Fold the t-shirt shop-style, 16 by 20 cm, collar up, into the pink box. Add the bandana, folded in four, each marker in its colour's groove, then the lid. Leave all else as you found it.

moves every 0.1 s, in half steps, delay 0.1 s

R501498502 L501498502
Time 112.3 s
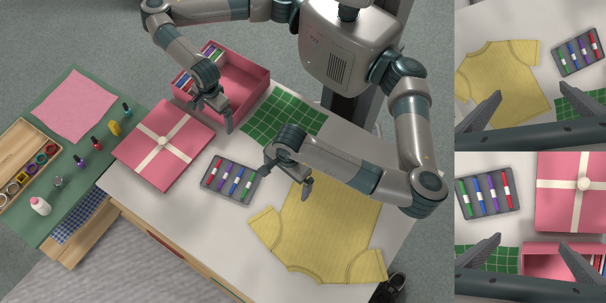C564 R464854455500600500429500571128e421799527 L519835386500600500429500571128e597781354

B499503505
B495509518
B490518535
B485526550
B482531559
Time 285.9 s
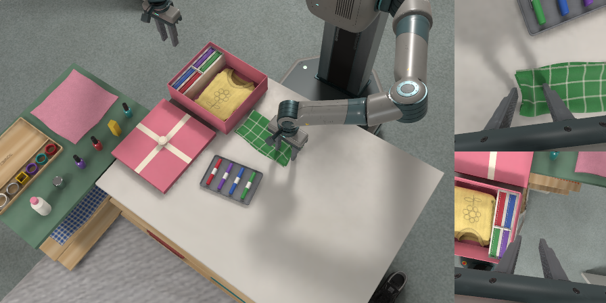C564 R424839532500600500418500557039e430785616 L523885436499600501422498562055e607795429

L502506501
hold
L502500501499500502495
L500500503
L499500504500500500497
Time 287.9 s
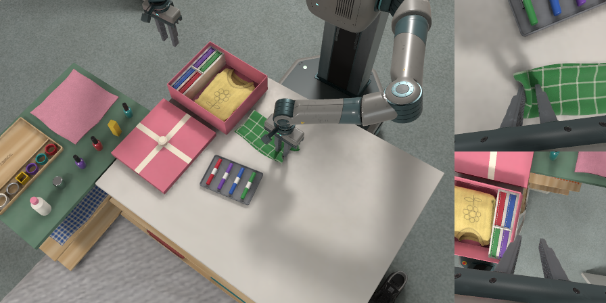C564 R424839532500600500418500557039e430785616 L520885438498600501422498562019e604796430

L496500505500500500495
hold
L496500505499500502496
hold
L496500505500500500497
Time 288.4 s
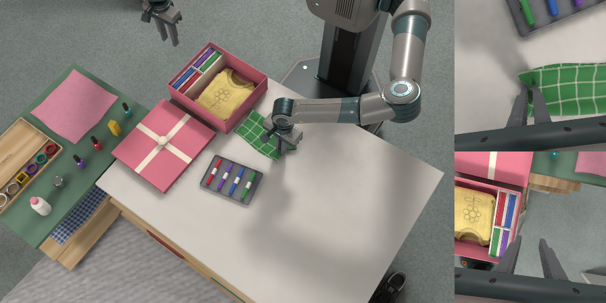C564 R424839532500600500418500557039e430785616 L519885439498600501422498562011e603796430

hold
L498500506
hold
L500500503
hold
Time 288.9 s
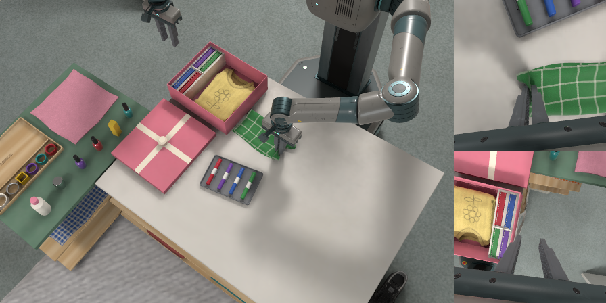C564 R424839532500600500418500557039e430785616 L518885440499600501422498562006e601796430

L503500500500500503495
hold
L503500500
L502500501500500500500
hold
hold
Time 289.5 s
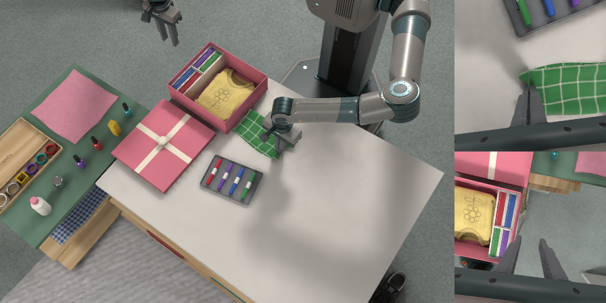C564 R424839532500600500418500557039e430785616 L518885440498600501422498562003e602796430

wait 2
L504496498
L505492497
L508488497498500499500
L508484497
L510482495
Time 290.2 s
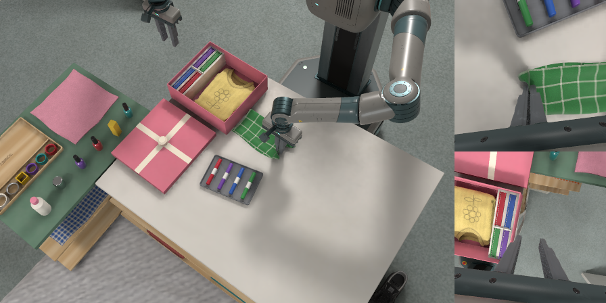C564 R424839532500600500418500557039e430785616 L519884439498600501422498562003e602795430

L511480494498500499500
L514480493
L514480493498500499500
L514480493e504484501
L514480493
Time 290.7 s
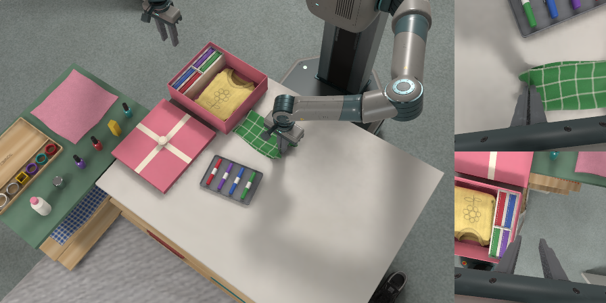C564 R424839532500600500418500557039e430785616 L521881438499600500422499562003e604793430

L514482493
L514484493
L512486492
L510488495
L507492495
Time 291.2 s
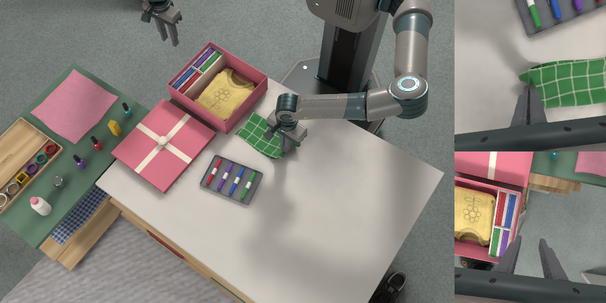C564 R424839532500600500418500557039e430785616 L523877436499600500422500562003e607791430

hold
hold
L503498500
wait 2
L500492503498500499500
L498486506497500497500
L494480510495500496500
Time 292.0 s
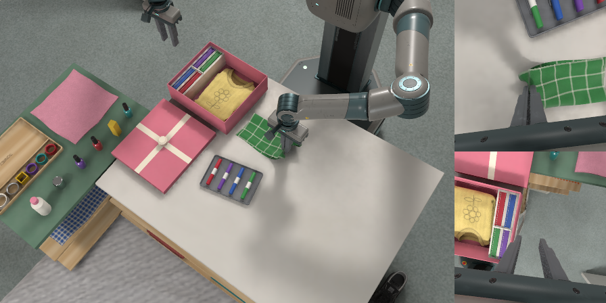C564 R424839532500600500418500557039e430785616 L523876436500600500422500562003e606790430

L491478513497500495500
L487476515497500495500
L484476515495500493500
L481478518494500492500
L480482520492500491500
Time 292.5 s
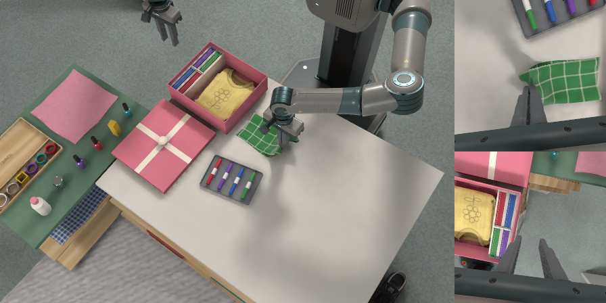C564 R424839532500600500418500557039e430785616 L520872439504600497422505562003e600787432

L477484523491500489500
L475488526491500489500
L472490529489500488500
L469490529488500487500
L469492529488500487500e422488541
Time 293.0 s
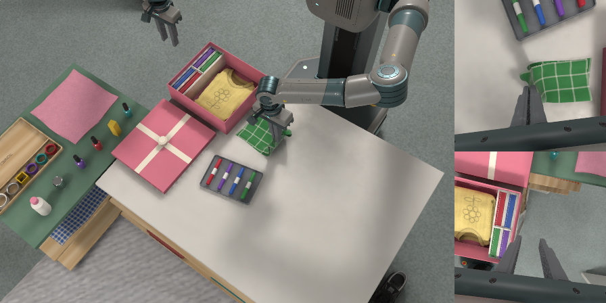C564 R424839532500600500418500557039e430785616 L515869444512599491423515562003e587784438

L469496529488500487500
L469502529488500487500
L469506529489500488500
L469512529489500488500
L469516529489500491500
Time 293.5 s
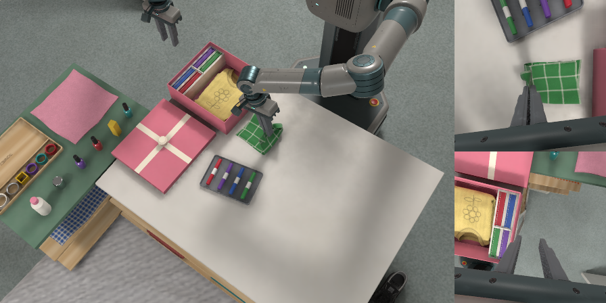C564 R424839532500600500418500557039e430785616 L508870449522596483425528560002e573783446

L472518526488500489500
L473520524489500491500
L477522523492500491500
L480522520494500492500
L483524517495500493500
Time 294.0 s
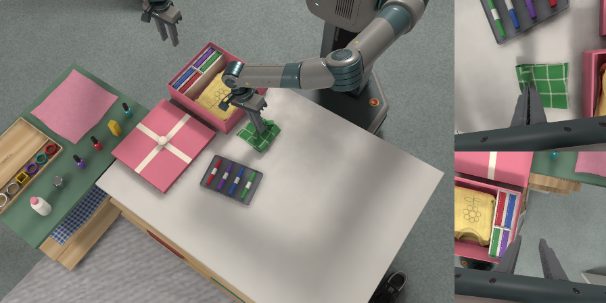C564 R424839532500600500418500557039e430785615 L501874455529593477427537558002e561787454

L486524517494500495500
L488524514494500495500
L489522512
L492520509495500496500e473516524
L495518509
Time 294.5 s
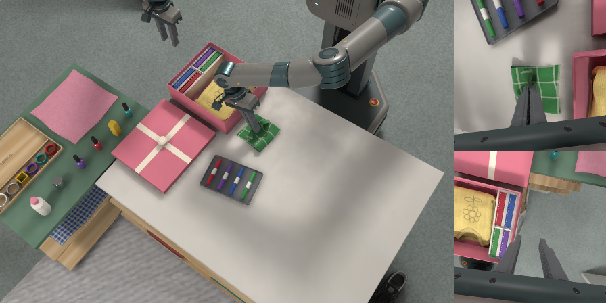C564 R424839532500600500418500557039e430785615 L498879457533591474429542556002e555791458

L498512506
hold
hold
hold
hold
L503496500502500501510
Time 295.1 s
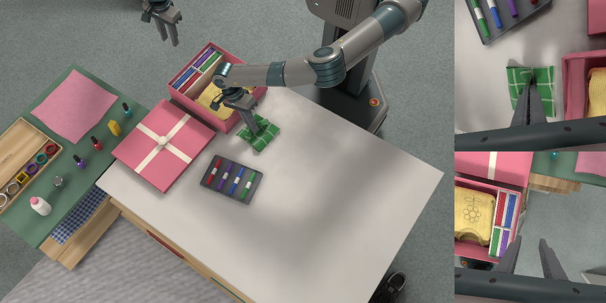C564 R424839532500600500418500557039e430785615 L497882458534590473429544556002e553792460

L503494500503500503512
L506494500509500511500
L506494502515500519500
L503496505520500526500
L501498511523500528500
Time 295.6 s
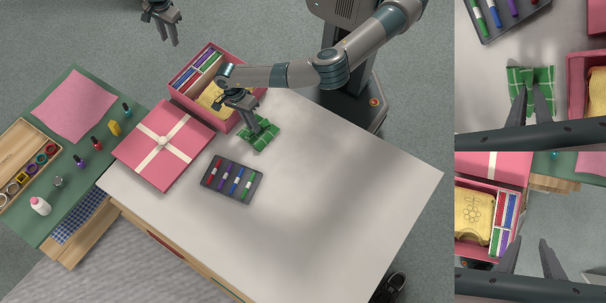C564 R424839532500600500418500557039e430785615 L497881458528593478427536558014e559791454

L497500519523500528500
L492502525523500528500
L487504533522500527500
L484504537521500524500e535516472
L483502538520500523500
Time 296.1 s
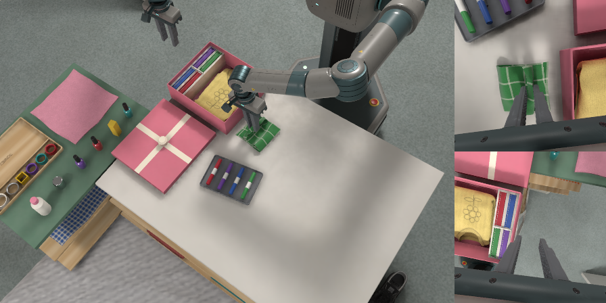C564 R424839532500600500418500557039e430785616 L495882463508599493422511562014e570793445

L481502537518500521500
L481500531514500517500
L483496525511500512500
L491480516506500508500
L499462507503500505507
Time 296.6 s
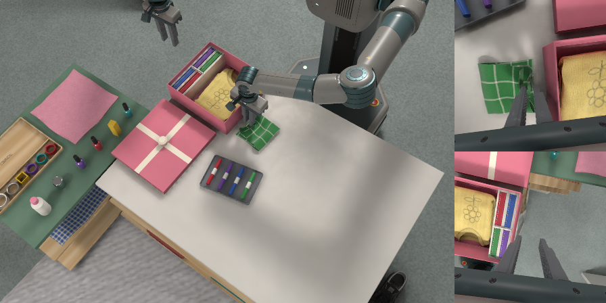C564 R424839532500600500418500557039e430785616 L491882469496600503422495562015e574795443

L511438494500500500500
L524424479497500497517
L540424460497500495500e531450492
L556432445495500493512e544452486
L568454435495500493500
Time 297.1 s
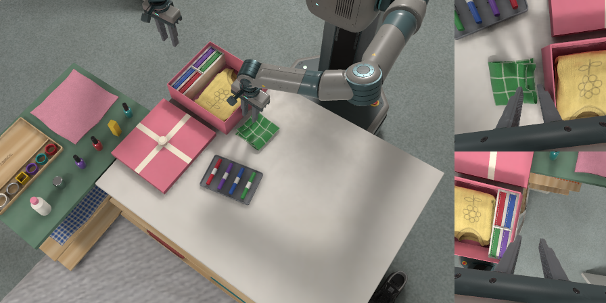C564 R424839532500600500418500557039e430785616 L495869466496600502422496562043e580786441

L571476434495500493500
L553490451
hold
hold
hold
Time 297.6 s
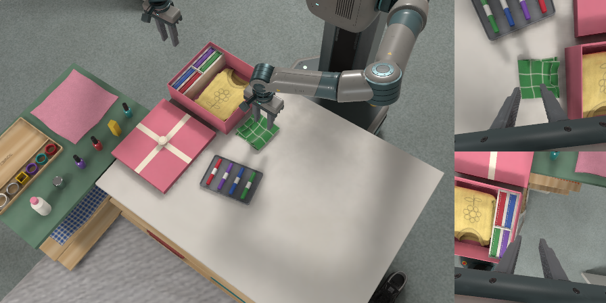C564 R424839531500600500418500557039e430785616 L505865456499600500422499562043e588784437

hold
hold
L505508497
L510516495502502501500
L512528492503504503500
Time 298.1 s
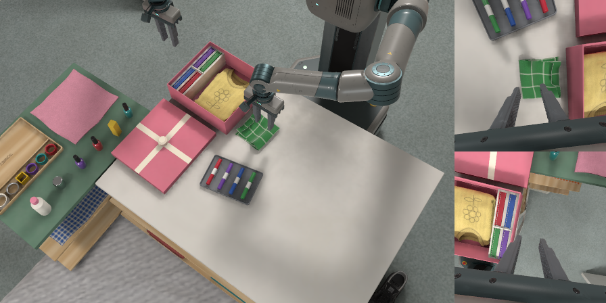C564 R424839532500600500418500557039e430785616 L505866455500600500422500562043e588785437

L515534489503504505500
L515538489503506505500
L514540491503506505500
L508542494503506505500
L505542497505504504500
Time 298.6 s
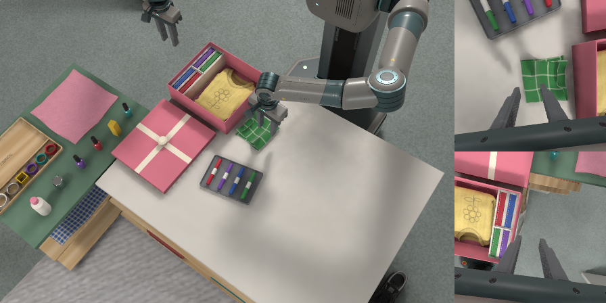C564 R424839532500600500418500557039e430785616 L508873453497600502424496565043e592791434

L506540500e501524496
L503536500
L503532500
L502528501
L503524500
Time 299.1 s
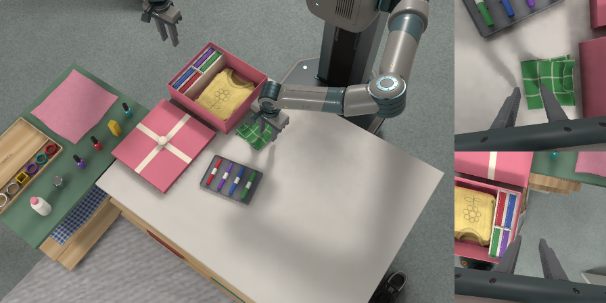C564 R424839532500600500418500557039e430785616 L508882453496600504425494566043e592795433

L503518500
L503510500
hold
hold
hold
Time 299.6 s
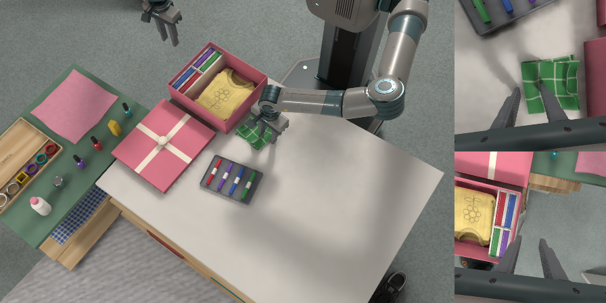C564 R424839532500600500418500557039e430785616 L508885453496600504425494566043e592797433

L502500501
L500500503499500502494
L499500504
L498498506500500500494
L498498506
L498498506500500500495
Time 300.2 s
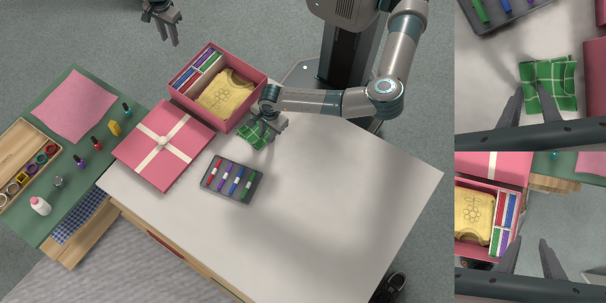C564 R424839532500600500418500557039e430785616 L507885454495600504425494566033e591797433

L499498504
L499498504500500500496
L498498506
L496498505500500500495
L496498505
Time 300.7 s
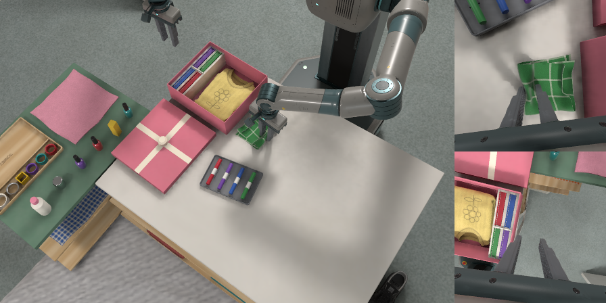C564 R424839532500600500418500557039e430785616 L506885455496600504425494566019e590797434

L497498503500500500496
L498498506
L498498506502500501495
L498498506
L498500506500500500497
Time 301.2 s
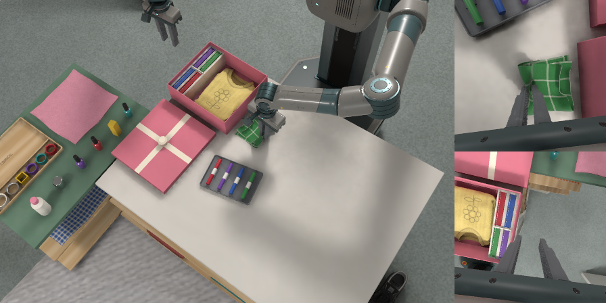C564 R424839532500600500418500557039e430785616 L505885455495600504425494566011e589797434

hold
L499502504
hold
L500502503
hold
